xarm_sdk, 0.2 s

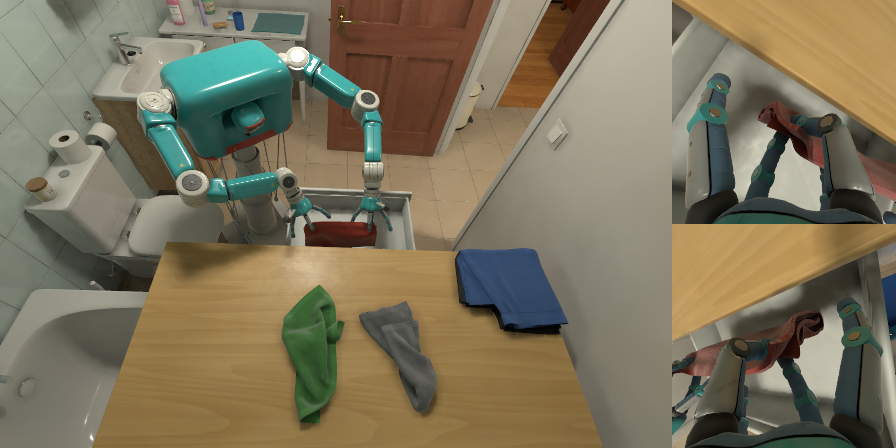R 534 14 864, 48 15 -86, -86 25 -44, 2, tips 0 -18 122, 75 0 122, 0 -3 121, -76 0 122. L 663 198 866, 45 -28 -85, 53 -68 50, 3, tips 0 18 123, 75 0 122, 0 1 123, -76 0 122. Base. Camera 1123 -343 1881, -44 36 -82, 58 81 4
right.set_servo_cartesian([534.1, 14.2, 864.4, -153.1, 14.3, -98.7])
right.set_gripper_position(12)
right.move_thumb(0.0, -18.1, 122.4)
right.move_index(75.0, 0.0, 121.8)
right.move_middle(0.0, -2.9, 121.0)
right.move_ring(-75.6, 0.0, 121.8)
left.set_servo_cartesian([663.0, 198.1, 865.7, 149.2, -9.2, 43.5])
left.set_gripper_position(23)
left.move_thumb(0.0, 18.2, 122.5)
left.move_index(75.4, 0.0, 122.0)
left.move_middle(0.0, 1.5, 122.7)
left.move_ring(-75.6, 0.0, 121.7)
base.move(0.0, 0.0, 0.0)

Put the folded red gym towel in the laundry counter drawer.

right.set_servo_cartesian([533.8, 14.1, 846.0, -153.0, 14.3, -98.7])
right.set_gripper_position(0)
right.move_thumb(0.0, 3.7, 109.9)
right.move_index(75.6, 0.0, 122.0)
right.move_middle(0.0, -28.3, 97.2)
right.move_ring(-75.2, 0.0, 121.9)
left.set_servo_cartesian([662.7, 198.4, 847.1, 149.3, -9.2, 43.5])
left.set_gripper_position(0)
left.move_thumb(0.0, -3.9, 109.6)
left.move_index(75.8, 0.0, 121.6)
left.move_middle(0.0, 29.5, 97.7)
left.move_ring(-75.1, 0.0, 122.1)
